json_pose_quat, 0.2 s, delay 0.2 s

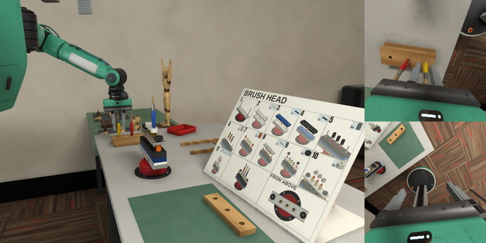R 396 -151 453, 0 0 -100, 0 -100 0, 110. L 264 573 73, 0 -1 -100, -93 -38 0, 27. Base. Camera 574 -592 381, -4 97 -24, 100 4 -1
{"right": {"position": [0.396, -0.151, 0.453], "rotation": [0.001, 1.000, 0.000, -0.001], "gripper": 0.110}, "left": {"position": [0.264, 0.573, 0.073], "rotation": [0.002, 0.830, -0.558, 0.002], "gripper": 0.027}, "base": [0.000, 0.000, 0.000]}

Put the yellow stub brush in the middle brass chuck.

{"left": {"position": [0.264, 0.573, 0.069], "rotation": [0.000, 0.830, -0.558, 0.000]}}
